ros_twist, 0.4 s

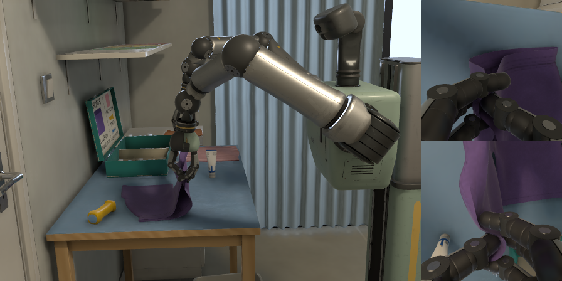R 540 -333 1000, 17 0 -99, 98 5 17, 0, tips 0 -1 140, 23 -2 143, 0 14 148, -23 -8 139. L 535 -77 914, 11 0 -99, 99 3 11, 0, tips 0 -1 139, 23 8 139, 0 -15 149, -23 1 143. Base. Camera 439 1238 1352, 0 -97 -24, -100 0 -3

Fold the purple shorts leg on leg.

right_twist: {linear: {x: -0.044, y: -0.004, z: 0.005}, angular: {x: 0.02, y: 0.06, z: -0.05}}
right_gripper: {position: 0.000}
right_thumb: {thumb_x: 0.000, thumb_y: 0.000, thumb_z: 0.000}
right_index: {index_x: 0.000, index_y: 0.000, index_z: 0.000}
right_middle: {middle_x: 0.000, middle_y: 0.000, middle_z: 0.000}
right_ring: {ring_x: 0.000, ring_y: 0.000, ring_z: 0.000}
left_twist: {linear: {x: -0.021, y: -0.001, z: 0.003}, angular: {x: 0.02, y: 0.03, z: -0.03}}
left_gripper: {position: 0.000}
left_thumb: {thumb_x: 0.000, thumb_y: 0.000, thumb_z: 0.000}
left_index: {index_x: 0.000, index_y: 0.000, index_z: 0.000}
left_middle: {middle_x: 0.000, middle_y: 0.000, middle_z: 0.000}
left_ring: {ring_x: 0.000, ring_y: 0.000, ring_z: 0.000}
cmd_vel: {linear: {x: 0.000, y: 0.000}, angular: {z: 0.000}}
